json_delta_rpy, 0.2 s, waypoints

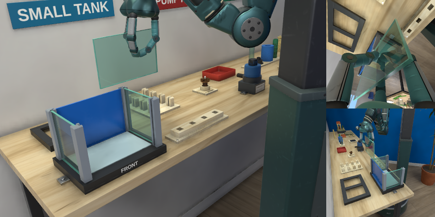R 172 363 1077, -9 15 -98, -85 -53 0, 0, tips 0 -12 149, 6 3 147, -5 3 147. Base. Camera -608 411 1238, 92 -12 -38, -16 -99 -6

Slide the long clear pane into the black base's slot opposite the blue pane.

{"arm": {"position": {"x": -53.3, "y": 12.7, "z": 5.9}, "rotation": {"roll": 0.7, "pitch": 0.5, "yaw": 0.0}, "grip": 0.13, "thumb": {"thumb_x": 0.0, "thumb_y": 22.3, "thumb_z": -14.4}, "index": {"index_x": -22.9, "index_y": -13.1, "index_z": -19.9}, "middle": {"middle_x": 24.7, "middle_y": -13.8, "middle_z": -21.5}}, "base": {"forward": -0.2, "left": 0.0, "turn_left": 0.0}}
